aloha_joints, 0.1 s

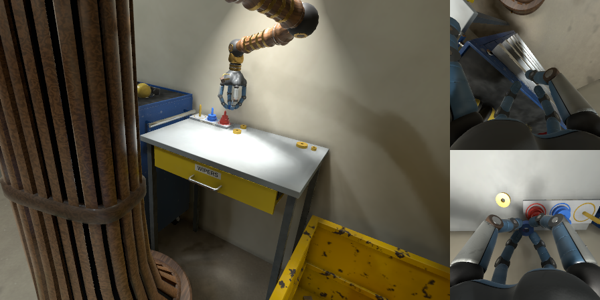R joints 43 79 -107 93 78 -73 23, 700 -216 982, 0 0 -100, 86 51 0, 27, tips 0 -21 179, 25 0 178, 0 26 178, -23 0 179. L joints 86 78 -115 141 63 -85 51, 398 338 1033, 0 0 -100, -99 14 0, 20, tips 0 14 179, 140 0 161, 0 -26 179, -45 0 179. Torso joints 510. Base. Camera -623 -560 1342, 88 24 -41, 30 -95 8
[1.493, 1.354, -2.003, 2.454, 1.093, -1.475, 0.892, 0.10, 0.000, 0.014, 0.179, 0.140, 0.000, 0.161, 0.000, -0.026, 0.179, -0.045, 0.000, 0.179, 0.746, 1.380, -1.870, 1.616, 1.358, -1.282, 0.399, 0.14, 0.000, -0.021, 0.179, 0.025, 0.000, 0.178, 0.000, 0.026, 0.178, -0.023, 0.000, 0.179, 0.510, 0.000, 0.000, 0.000]

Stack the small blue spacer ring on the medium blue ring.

[1.494, 1.354, -2.002, 2.455, 1.095, -1.475, 0.892, 0.10, 0.000, 0.014, 0.179, 0.140, 0.000, 0.161, 0.000, -0.025, 0.179, -0.045, 0.000, 0.180, 0.667, 1.377, -1.858, 1.573, 1.367, -1.285, 0.433, 0.07, 0.000, -0.010, 0.173, 0.010, 0.000, 0.171, 0.000, 0.012, 0.171, -0.007, 0.000, 0.170, 0.510, 0.000, 0.000, 0.000]
